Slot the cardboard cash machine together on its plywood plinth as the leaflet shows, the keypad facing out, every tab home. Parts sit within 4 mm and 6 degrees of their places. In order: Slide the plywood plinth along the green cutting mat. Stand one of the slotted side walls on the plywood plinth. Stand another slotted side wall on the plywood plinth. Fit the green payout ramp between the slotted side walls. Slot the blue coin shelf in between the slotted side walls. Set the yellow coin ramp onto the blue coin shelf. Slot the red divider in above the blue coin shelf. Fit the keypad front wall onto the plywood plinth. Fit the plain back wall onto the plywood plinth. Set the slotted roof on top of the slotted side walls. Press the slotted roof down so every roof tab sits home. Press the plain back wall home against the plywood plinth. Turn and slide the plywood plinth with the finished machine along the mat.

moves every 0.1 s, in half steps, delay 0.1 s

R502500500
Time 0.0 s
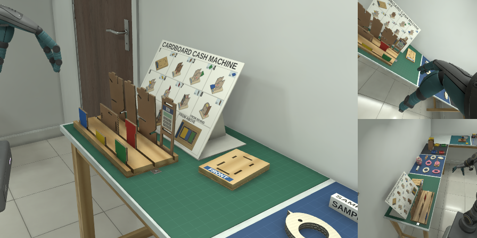C522 R431542409500600500594500535081t513490603i518589604m503590605e354522447

B501498501
B504492502
B508484505
B513476507
B517468510
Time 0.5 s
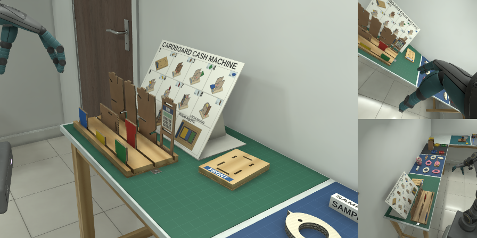C522 R435542406500600500593500536081t513490603i518589604m503590605e358522443

B521460512
B524454515
B527448517
B530443518
B533438519
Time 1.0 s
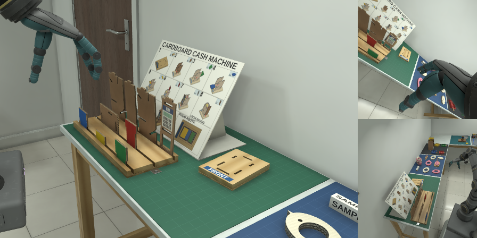C522 R457542394500600500591500541081t513490603i518589604m503590605e378522427

B535436520
B536433522
B536432522
B536432522
B535433521
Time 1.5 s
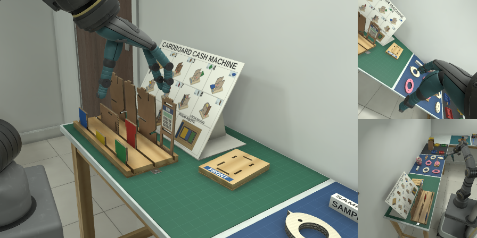C522 R489542378500600500588500548081t513490603i518589604m503590605e408522406

B535435521
B533438520
B531442518
B528447516
B525452515
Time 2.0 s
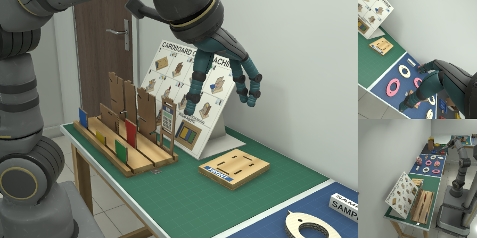C522 R520542366500600500585500553081t513490603i518589604m503590605e437522388

B522459513
B518466511
B513474508
B509482506
B505491503
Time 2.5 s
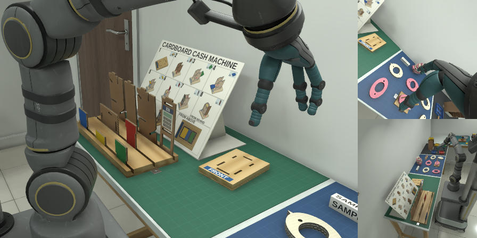C522 R536542360500600500583500556081t513490603i518589604m503590605e452522380

hold
hold
hold
hold
hold
R502494500
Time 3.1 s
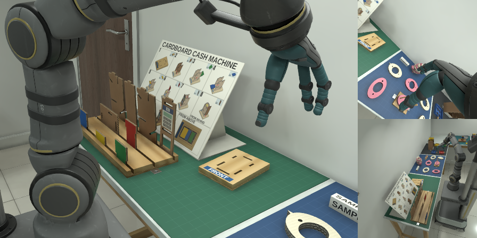C522 R536542360500600500583500556081t513490603i518589604m503590605e453522379

R502480500e500482500
R502462500e500464500
R502446500e500448500
R502438500e502444500
R502440500e502444500
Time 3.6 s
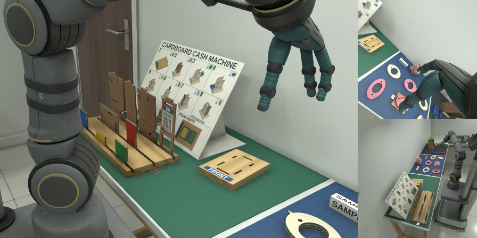C522 R536534360500600500583500556081t513490603i518589604m503590605e453515379

R502450500e498444500
R502468500e494458501
hold
hold
hold
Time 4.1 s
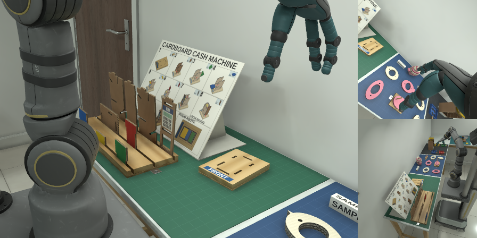C522 R536527360500600500583500556081t513490603i518589604m503590605e453507379

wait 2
R502510514500494502500
R503524530500486502500
R504542553500476504500
R506556569501466506500
R506572587501458506500
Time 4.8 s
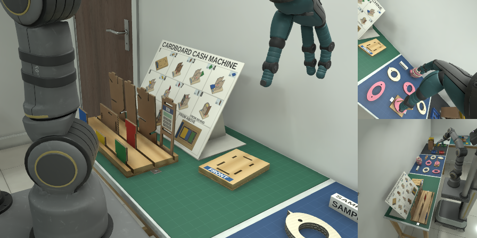C522 R537532366499600500577501563081t513490603i518589604m503590605e452507380

R509584604501450508500
R508590612501446508500
R507592616501444510500
R509594616503446510500
R507594616501446508500
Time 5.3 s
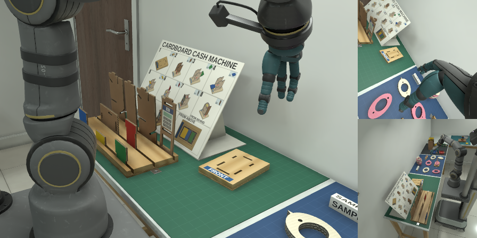C522 R538550387493600499549505587081t513490603i518589604m503590605e456507381

R507594616501446508500
R507594616501444508500
R509594616503444510500
R509594616503444508500
R507594616503446508500
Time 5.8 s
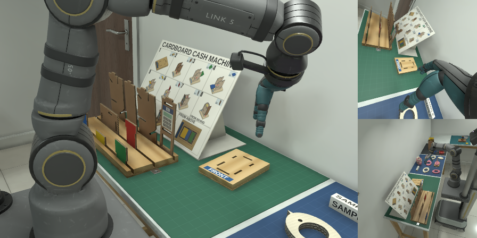C522 R539570412487599496510506599081t513490603i518589604m503590605e470509387

R507594616501446508500
R505594615501446508500
R507594616501444508500
R505594615503444508500
R508594614503446508500
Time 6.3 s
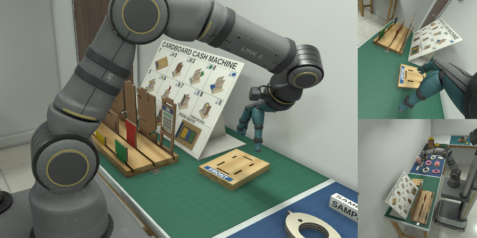C522 R540590436483598490470505595081t513490603i518589604m503590605e489520399

R506590607501450508500
R505584599501454506500
R503574585501458506500
R501566566502466504500
R499554544502476502500
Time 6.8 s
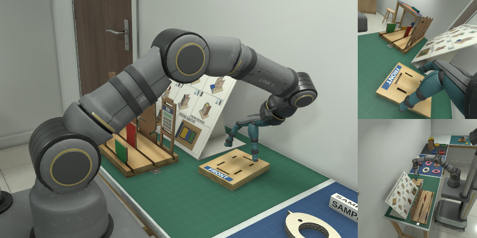C522 R541608457482597484438501579081t513490603i518589604m503590605e503541412

R499546524502486500500
R499528512502492500500
R500514504
hold
hold
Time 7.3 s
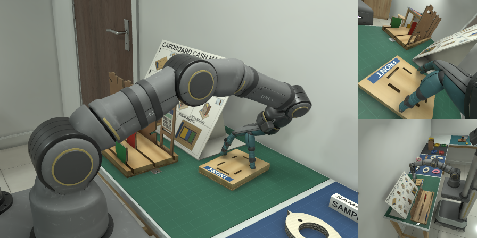C522 R541615462483597484431500572081t513490603i518589604m503590605e505548415

hold
hold
R500498498
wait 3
Rt500497499i500504498m500501499
Rt500490495i500511494m500507496
Rt500484491i500514491m500514492
Rt499483488i500518487m500514491
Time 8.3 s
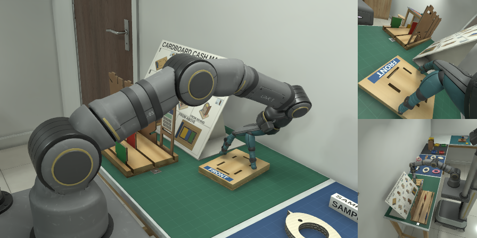C522 R541615462483597484431500572081t513481599i518596601m503596602e505547415

Rt499488489i500514489m500515489
Rt499493493i500509492
hold
Rt501499499
hold
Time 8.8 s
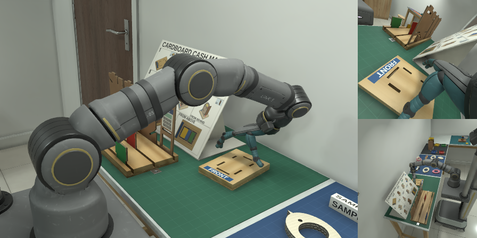C522 R541615462483597484431500572081t512469589i518610590m503611591e505547415

R498502498
R496508496
R495518493
R493526493
R493530493
R494528495
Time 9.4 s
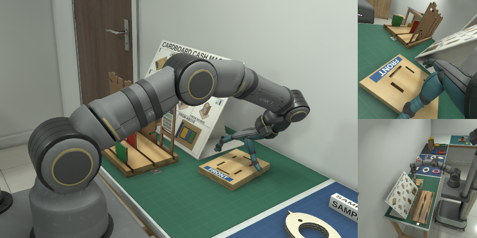C522 R539619461483597484431500572081t513469589i518610590m503611591e505547415

R496522496
R498514498
hold
hold
R500500498
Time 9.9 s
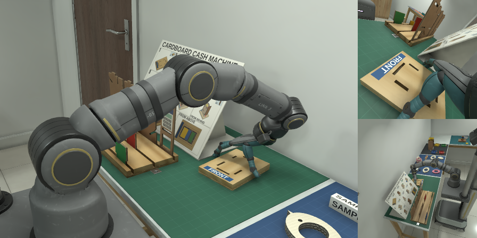C522 R539622460483597484431500572081t513469589i518610590m503611591e505548415

Rt500505505i500494505m500494505
Rt500510509i500489509m500489509
Rt500508508i500488509m500488509
Rt500499499i500487508m500487508
Rt500500499i500496502m500498500
Rt499502500i500496501
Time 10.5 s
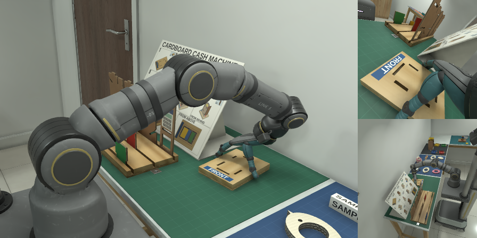C522 R539622461483597484431500572081t513471592i518602597m503601600e505548415

R499504494500504500500t499506503
R493502487498508500500t499509505i500494503m500498500
R484502478498518502500t499508505
R474502465500528502500t501506504i500495503
R465504454500538502500
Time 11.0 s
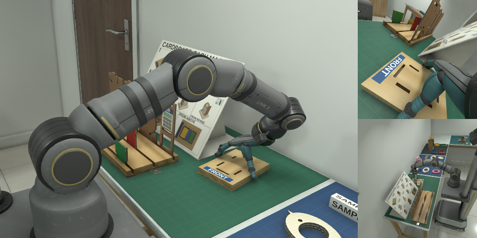C522 R537622458481597484437500578081t511474594i518603596m503603597e503543413

R460504447500544502500t503505503m501496502
R456504445500546504500e464430464
R454504445500548504500t505504502i499494503e462436466
R456504445500544504500
R459504449500542504500t506506504i499495503m499495502
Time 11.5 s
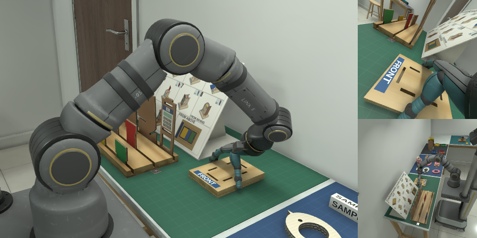C522 R528622448476597491464501593081t511472592i518602596m504604597e496528405

R466506458500534502500
R473504467500526502500
R480506478500518502500
hold
hold
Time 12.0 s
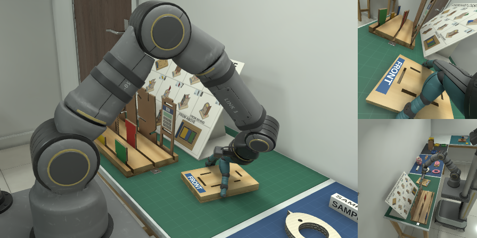C522 R523622442474596494481501598081t513474594i517604596m503605597e491522401

hold
R492506495502508500500
R487506492502516500500t504507503i500493503m500493502
R481506492502524500500
R477508491500530500500
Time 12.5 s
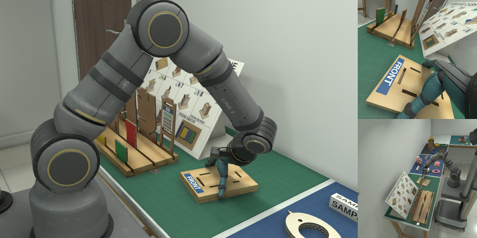C522 R522622442474597496487500599081t512472592i518603596m503605597e490521400

R479508492500528502500t505510506i499495503
R483508494500524502500t504508506i499497502m499495502
R489508495
hold
R494508497504506500500
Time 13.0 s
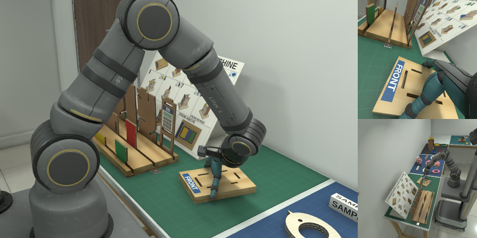C522 R520622441474596498500502600081t509472592i517604595m503607596e486518399

Rt508506504m499491503
hold
hold
R498504498502502500500
R500498498500500500500t506505503i499496502m498493502
Rt501502501i500499501m499498501
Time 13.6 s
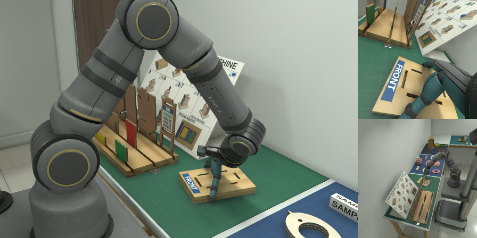C522 R520621441474596498499502600081t512472592i517604595m503606596e486518399

Rt497500499i500501499m501501499
Rt497499499i500502499m501503499
Rt499498498i500503498m501503498
Rt501498497i500503497m500503497
Rt500498498i500506495m500505495
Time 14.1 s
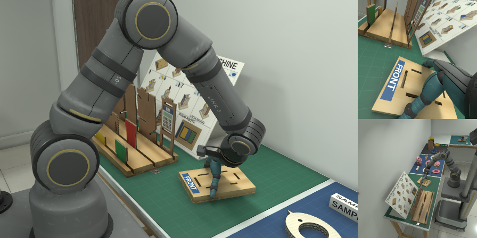C522 R520621441474596498500502600081t510470590i517606594m503609594e486518398

Rt501499499i500505495m500503496
Rt501499500i500503497
Rt502500500m500499499
R502496500t502502503i501495504m500495504
R506480501t501508507i500490508m500489508
R508462505t501511509i500487509m500487509
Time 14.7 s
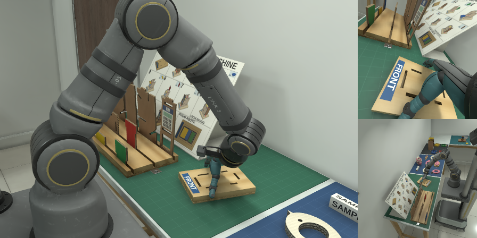C522 R520621441474596498500502600081t512470590i518609591m503610592e486518398

R500438520496504504500t500510507i500487509m500489507
R486420539491506505500i500487508m500502498
R465406563485512506500t500504502i500489506
R449400579483514506500t500504502i500487504
R440396592483518506500t500506503i500488502
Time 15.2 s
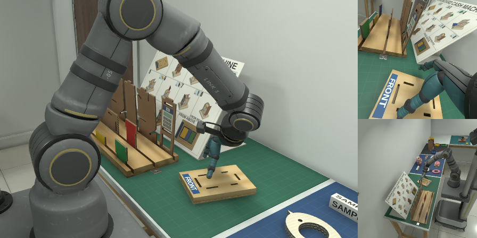C522 R517607448471596494504507600081t513481599i517590604m503605596e475512397

R435398595483518504500t500507504
R431400599486520502500t500507503i500490500
R427404599488522501500t500507503i500488500
R423410598490524499500t500510502i500487500
R421418598490524497500t500509501i500487500
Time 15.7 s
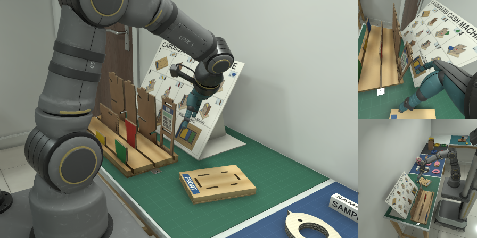C522 R502586468468594487518519597081t512491604i517572605m503606595e463509396

R417426597492524495500t500508500i500488500
R415434597495526493500t500502500i500488500
R413444597499526492500t500504500i500496500
R411452595499528492500t500509500i500496500
R411462595501528490500t500512500i500497500
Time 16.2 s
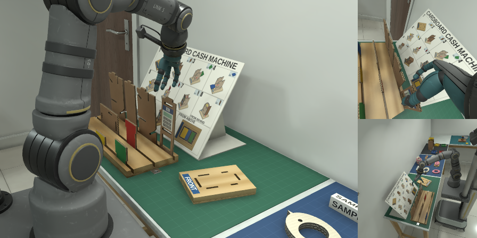C522 R485571488471595488535522591069t512500604i517557605m503606595e460509399

R411468595503530488500t500511500
R409478599506532487500t500511500
R410486603508534487500t500511500
R409500609510536485500t500510500
R413510613512538483500t500509500
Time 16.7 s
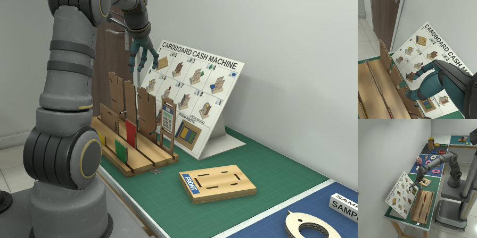C522 R465566509478597496556516581051t512517605i517554605m503606595e457513412

R420522608512538481500t501505498i500494498m500495502
R429528599514536483500t500499500i501500500m500497502
R442530584514532485500t500501500i500501500m500492505
R454530569513526487500t500499501i500503501m500489508
R468530549511520489500t500501500m500489507
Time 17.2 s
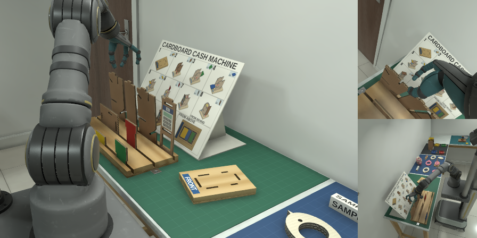C522 R450571531490599508576502565042t513522604i518553605m503601598e447528431

R481530530507514493500t500502500m500488505
R491520513m500488502
R497510506m500489501
R502502500502500500500m500489500
Rm500487500
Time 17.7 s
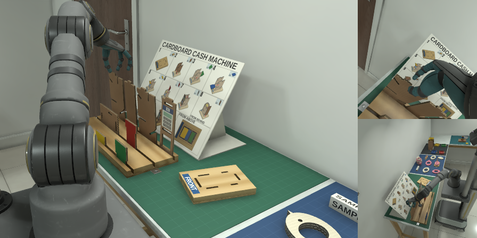C522 R446575537496599513581496558032t513524604i518554605m503583605e443533436

Rm500487500
Rm500488500
Rm500488500
Rm500488500
Rm500488500
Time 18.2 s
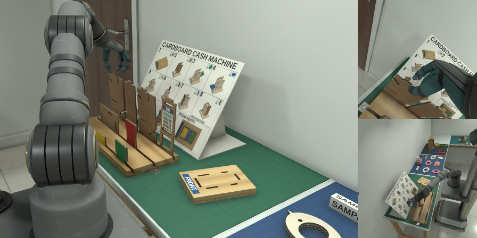C522 R446575537495599513581496558022t513524604i518554605m503564605e443533435

Rt501507498i500495499m500500499
Rt502518494i500488496m500499498
R502504498t500498500i500501500m500499500
R502512498t500502499i500499499m500495500
R502522498t499490503i500507502m500501501
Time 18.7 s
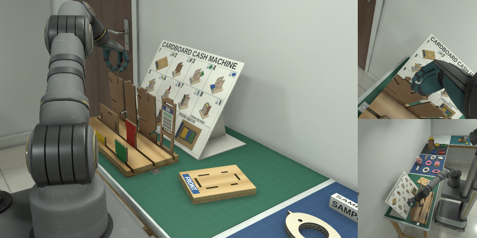C522 R446576537495599513581496558008t514532602i518549604m503557604e443533435

R502532498m500498501
R504540500t500499501i500501501m500501501
R504544500t500497501i500502501m500497501
R504538500m500498500
R502526498
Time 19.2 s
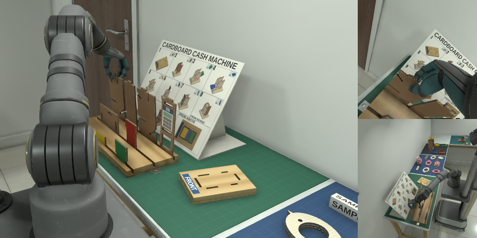C522 R446583537495599513581496558015t513526604i518553605m503556606e443533436

R502514498t500505500i500495500m500495500
R502506498t500505500m500495500
Rt500505500i500494500m500495500
Rt500505500i500494500m500494500
Rt500505500i500494500m500494500
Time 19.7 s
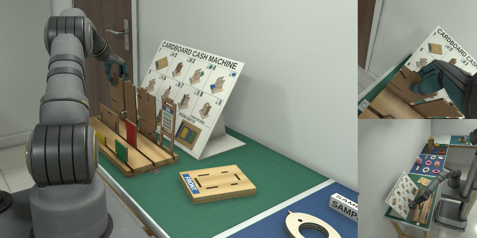C522 R447586537495599513581496558007t513530605i518548606m503550605e443533436

Rt500505500i500494500m500494500
Rt500502499i500497499m500499499
Rt500504498i500497498
hold
Ri500499499
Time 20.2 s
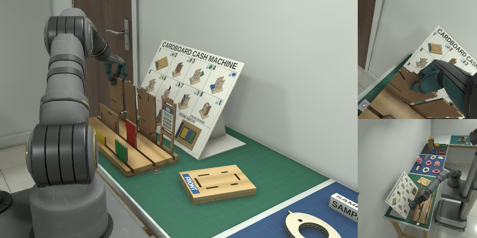C522 R447586537495599513581496558003t513529605i518544606m503546605e443533436

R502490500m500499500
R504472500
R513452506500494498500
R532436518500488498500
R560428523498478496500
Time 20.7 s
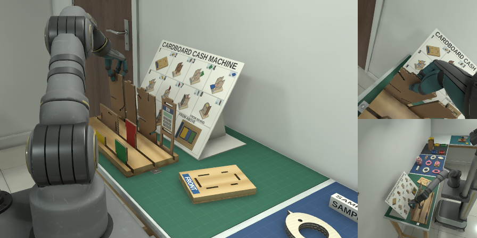C522 R448580538496599513579495560002t512529605i518543606m503546605e444533436

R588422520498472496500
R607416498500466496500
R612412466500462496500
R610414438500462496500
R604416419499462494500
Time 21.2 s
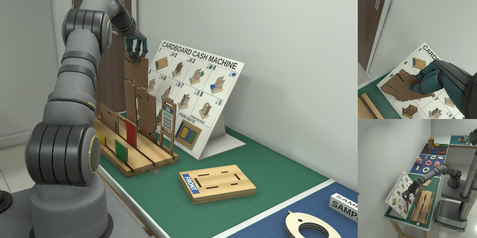C522 R468563536496599511563494578003t512529605i518543606m503546605e456526430

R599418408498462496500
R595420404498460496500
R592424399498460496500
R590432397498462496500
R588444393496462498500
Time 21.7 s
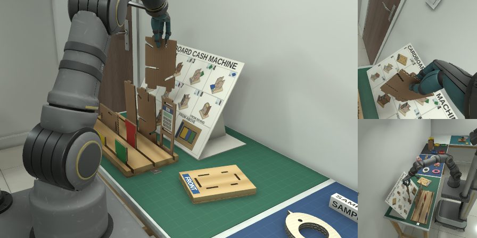C522 R488547516496599510539492592003t512529605i518543606m503546605e465514411

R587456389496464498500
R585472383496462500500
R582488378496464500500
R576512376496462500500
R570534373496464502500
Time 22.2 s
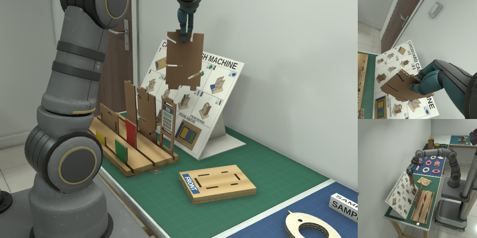C522 R506542492495600506513494599003t512529605i518543606m503546605e466510398

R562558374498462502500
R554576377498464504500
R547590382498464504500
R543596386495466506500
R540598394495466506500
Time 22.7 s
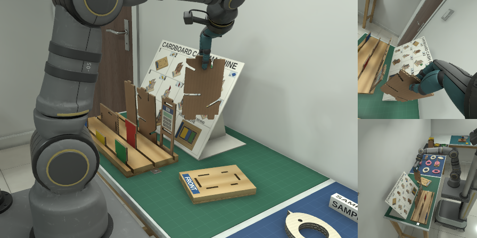C522 R517557466492600503487496599003t512529605i518543606m503546605e465509392

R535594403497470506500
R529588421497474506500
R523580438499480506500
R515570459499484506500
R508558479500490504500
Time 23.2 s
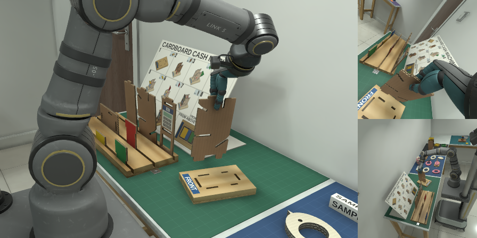C522 R523576450487599501470495595003t512529605i518543606m503546605e473510391

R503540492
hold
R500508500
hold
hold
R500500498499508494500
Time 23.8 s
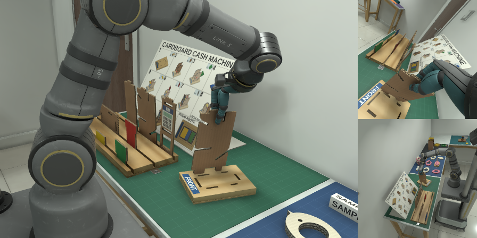C522 R523581449486599500468496594002t512529605i518543606m503546605e475511391

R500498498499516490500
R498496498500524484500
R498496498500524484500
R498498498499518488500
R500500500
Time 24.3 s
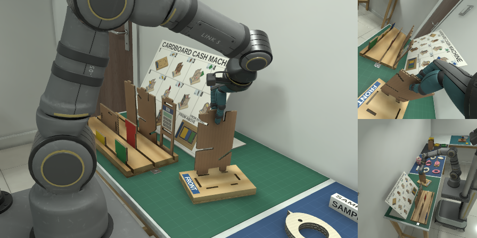C522 R523580449495600501479498598003t512529605i518543606m503546605e467509390

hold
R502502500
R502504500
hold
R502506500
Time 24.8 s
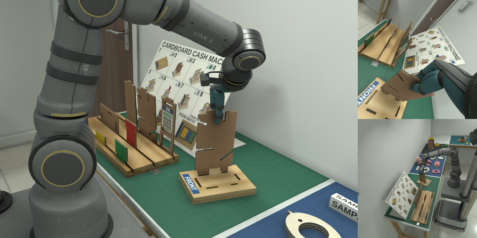C522 R523581449496600501482499598003t512529605i518543606m503546605e467509390

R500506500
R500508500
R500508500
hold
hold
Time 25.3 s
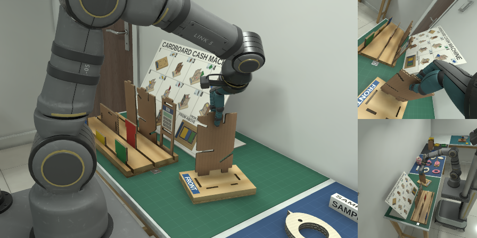C522 R523582449496600501482499598003t512529605i518543606m503546605e467509390

hold
Rt503508498m500498498
Rt503514496i499497498m500496498
R502504498t504520492i499493496m500494497
R502506498t504522491i499491495
R502508498m501494497
R502508500i499490495
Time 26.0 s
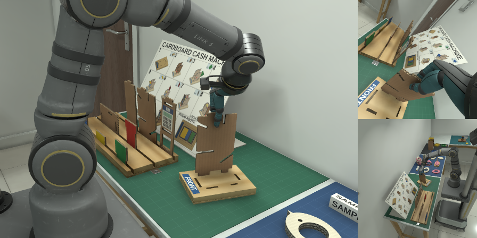C522 R523583449496600501482499598001t513531604i517544606m503546605e468509390

R502510500t504520492
R502510500
R500512500
R500512500
hold
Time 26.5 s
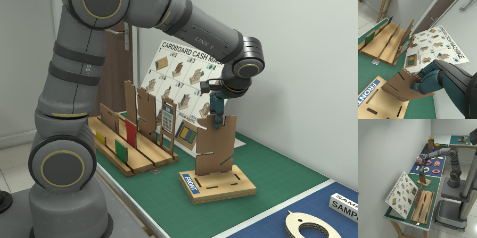C522 R523585449496600501482499598000t513532604i516545605m504546605e468509390

Rt504518492m500492496
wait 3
R500500500t503514495i500491496m501494497
Rt501505499i500497499m500498499
Rt500499500i500501500m500501500
Rt500499500i500502500
R502500500t500499500i500502500m500502500
Rt501498500i500503500m500503500
